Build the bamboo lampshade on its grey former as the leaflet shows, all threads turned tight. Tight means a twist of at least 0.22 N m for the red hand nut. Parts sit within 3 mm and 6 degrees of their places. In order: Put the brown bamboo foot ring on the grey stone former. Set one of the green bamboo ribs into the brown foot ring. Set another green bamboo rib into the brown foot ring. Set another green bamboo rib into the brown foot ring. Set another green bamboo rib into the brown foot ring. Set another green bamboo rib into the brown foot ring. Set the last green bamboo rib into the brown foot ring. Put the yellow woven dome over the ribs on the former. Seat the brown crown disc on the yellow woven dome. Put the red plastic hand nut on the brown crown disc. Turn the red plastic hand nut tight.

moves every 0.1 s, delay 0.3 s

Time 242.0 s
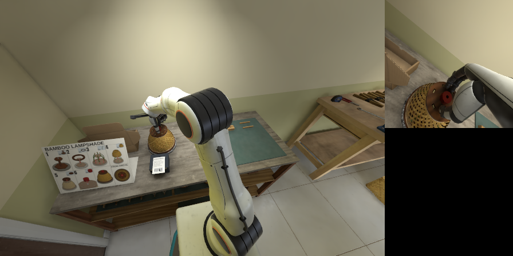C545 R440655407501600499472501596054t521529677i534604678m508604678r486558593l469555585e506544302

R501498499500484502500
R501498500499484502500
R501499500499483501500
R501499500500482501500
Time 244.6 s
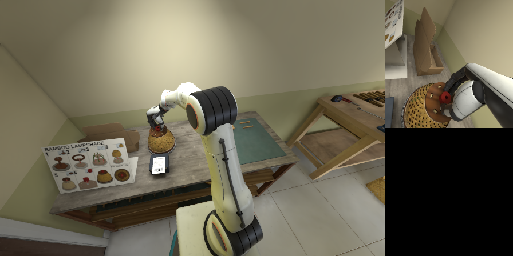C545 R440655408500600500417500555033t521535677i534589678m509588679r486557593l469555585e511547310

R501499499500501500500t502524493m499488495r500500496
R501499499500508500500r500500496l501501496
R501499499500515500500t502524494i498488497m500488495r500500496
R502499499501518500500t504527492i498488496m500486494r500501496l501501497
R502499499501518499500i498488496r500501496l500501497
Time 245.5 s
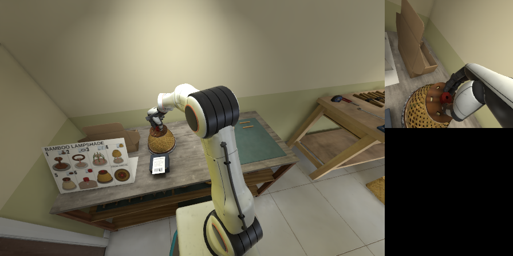C545 R440655407500600499433500574027t516539676i534586677m510589678r486558585l470558577e511545306

R502499499500518499500t514526493r500502498
R503499500500519499500
R503499500500515499500t516526493i496489496m500484493l500500499
hold
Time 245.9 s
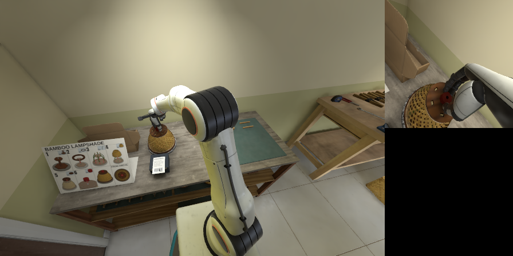C545 R440655407499600500453500589026t514540676i535586677m508588678r486559580l469559573e509544303

Rt518526493
hold
Rt515525493i497489496m499485493
Rt509512497i498495498m499493497
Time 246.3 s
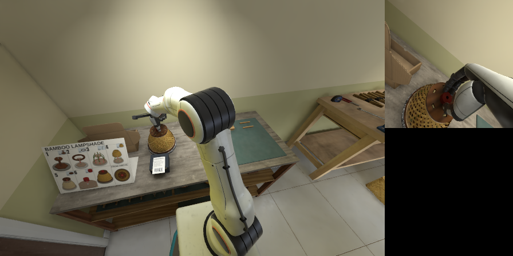C545 R440655408500600500470500595026t514540676i535586677m509588678r486561579l469559572e508544302

Rt499500500i499500500m500500501
Rt500499500i500501500m500501500
R503499500500502500500t500499500i500501500m500501500
R502499499t500498499i500501499m500502499
Rt500497500i500502500m500503500
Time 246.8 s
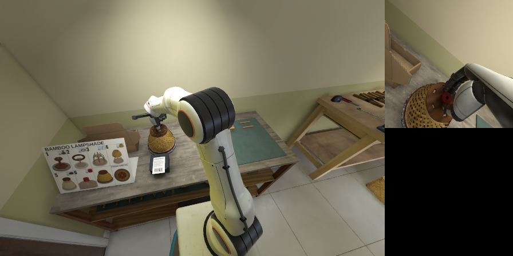C545 R440655408500600500470500596030t514538676i535588678m509590679r486561579l469559572e508544302

Rt503492501i500511500m500511500r500497504l500499502
Rt505488501i500518500m500515500r500497509l501497507
Rt505492501i499515500r500498506l501498505
Rt504497500i499506500r500499504l501498508
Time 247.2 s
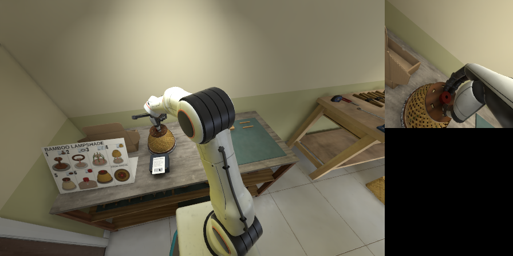C545 R440655408500600500472500596035t514536675i535591678m509592678r486561579l469559572e507544302

Rr500500503
Rl501499506
Rr500500503l501500503
Rr500500503
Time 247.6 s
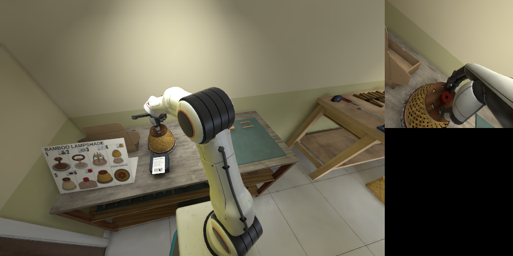C545 R440655408500600500472500596058t520527676i534606678m509606678r486557588l469556581e507544302

R501498499r500500503
R501496499r500500503
R501493500
R501491500
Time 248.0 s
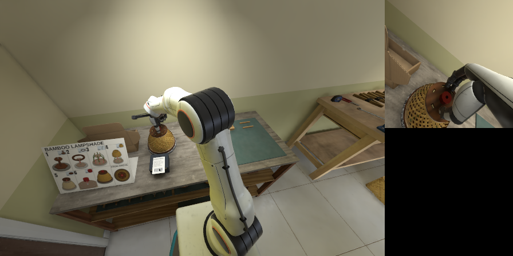C545 R440655408500600500472500596058t521527676i534606678m509606678r486557592l470555584e507544302

R502492499
hold
R501498499
hold
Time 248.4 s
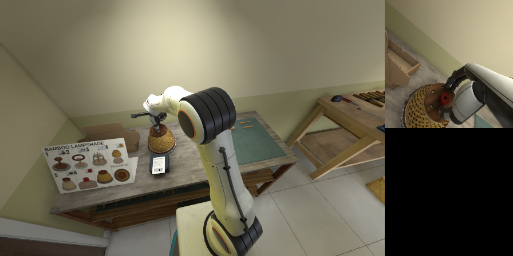C545 R440653408500600500472500596058t521527676i534606678m509606678r486557594l470555584e508543302

hold
Rt501494500i500506500m500506499
Rt501488500i500512500m500511499
Rt500484500i500516500m500516500
Rt500482500i500517500m500517500
Rt500482500i499517500m500517500
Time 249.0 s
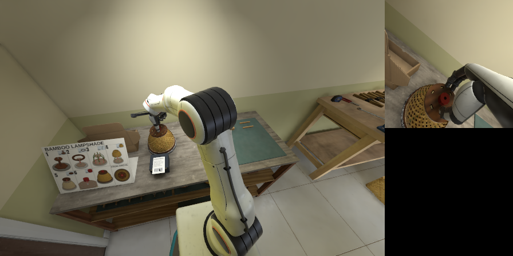C545 R440652408500600500472500596060t521526676i534607678m509608678r486557594l470555584e508543301

Rt500482500i499517500m500517500
Rt501487501i500517500m500517500
Rt500486498i500513499m500515500
Rt500491498
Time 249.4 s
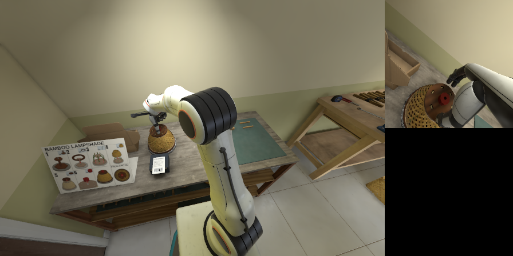C545 R440652408500600500472500596109t521501677i534632678m509631678r486557594l470555584e508543301

Ri500503499
hold
R501499499500499500500i500501500
R500499497500493500500
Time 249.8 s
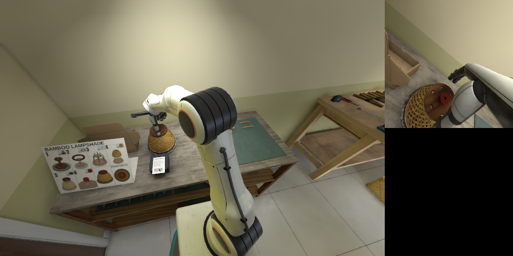C545 R440652408500600500472500596136t521486676i534647677m509648678r486557594l470555584e508543301

R499500495501488501500
R498500494501485502500
R498500494501484501500
R499501495501484501500
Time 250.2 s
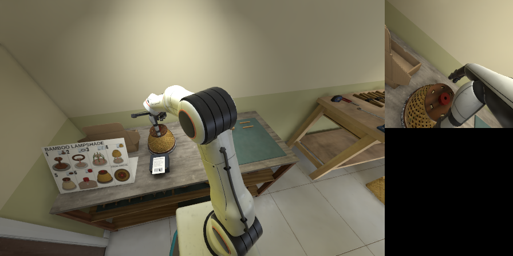C545 R440652407500600500467500594136t521484675i534649677m509649678r486557594l470555584e508543301

R498501494500483502500
R498502494500483502500
R498502495500484502500
R498510495500487502500
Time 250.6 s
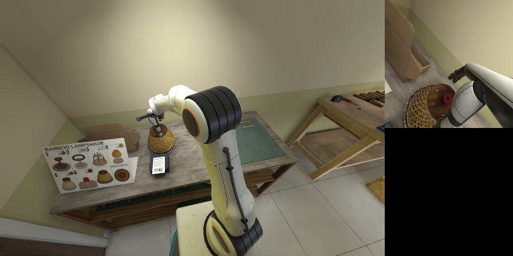C545 R439653405500600502446498584136t521484675i534649677m509649678r486557594l470555584e510542302

R499522496501490502500
R500527497500494501500
R501521499
R502511499
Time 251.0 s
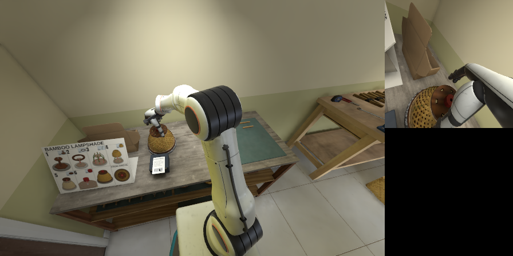C545 R437655403498600502427497569136t521484675i534649677m509649678r486557594l470555584e511544304

R502504498
hold
hold
hold
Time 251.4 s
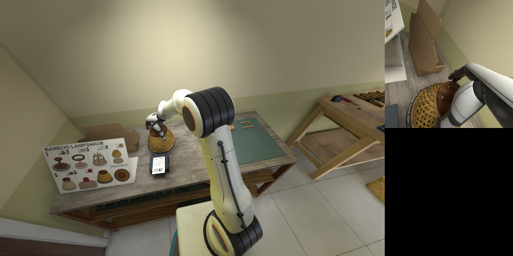C545 R437665403498600502424497565136t521484675i534649677m509649678r486557594l470555584e509546308

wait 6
R500498501
R499498502
R499499502
R499500501
R500499501
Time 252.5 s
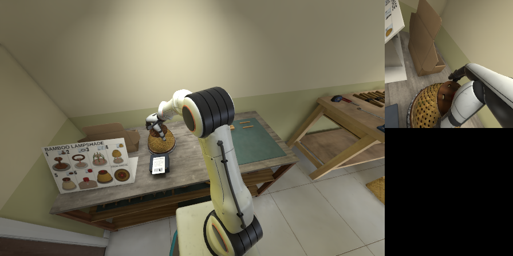C545 R437665403497600502424497565136t521484675i534649677m509649678r486557594l470555584e509546308

hold
hold
hold
hold
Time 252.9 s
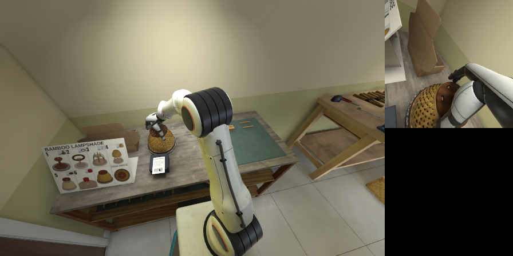C545 R436665404497600502424497565136t521484675i534649677m509649678r486557594l470555584e509547309

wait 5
R500499500
R499499501
hold
hold
hold
hold
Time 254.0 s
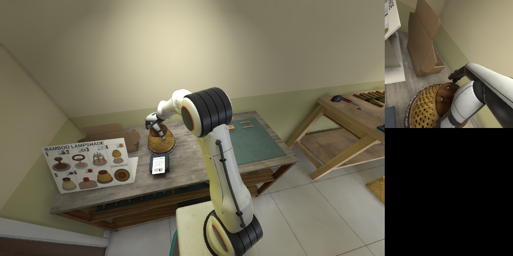C545 R435665404497600502424497565136t521484675i534649677m509649678r486557594l470555584e508547310

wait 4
R503490497
R504479496
R504466496
R505457494
R512453482
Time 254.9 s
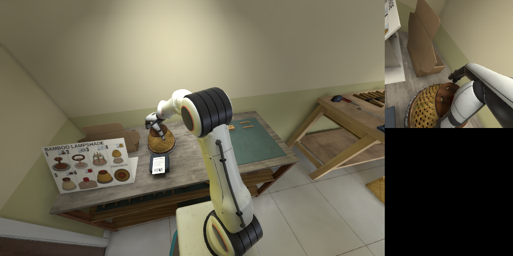C545 R436662404497600502424497565136t521484675i534649677m509649678r486557594l470555584e510546307

R520455470
R523461466
R522468468
R517477475
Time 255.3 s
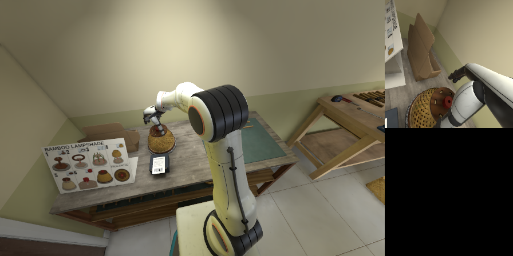C545 R440644398497600503424496565136t521484675i534649677m509649678r486557594l470555584e517538294

R512484482
R507492492
R503498498
R501500500
